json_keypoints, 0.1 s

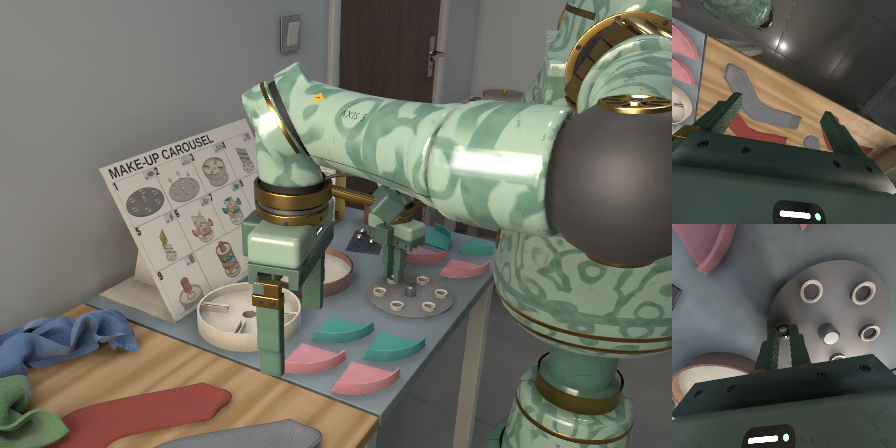R 343 -275 805, -1 0 -100, -86 50 1, 16. L 328 401 1082, -1 -1 -100, 0 100 -1, 110. Base. Camera 148 945 1440, 23 -89 -40, -96 -26 3
{"right": {"points": [343.7, -275.2, 925.1, 358.0, -284.3, 805.0, 327.0, -266.2, 805.3]}, "left": {"points": [328.8, 402.4, 1202.3, 328.0, 465.7, 1081.5, 327.7, 335.8, 1083.2]}, "base": [0.0, 0.0, 0.000]}

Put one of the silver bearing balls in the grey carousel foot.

{"right": {"points": [343.6, -275.1, 925.2, 362.1, -286.6, 805.1, 323.1, -263.9, 805.4]}, "left": {"points": [328.9, 402.2, 1202.3, 328.1, 465.6, 1081.4, 327.8, 335.6, 1083.2]}, "base": [0.0, 0.1, 0.000]}
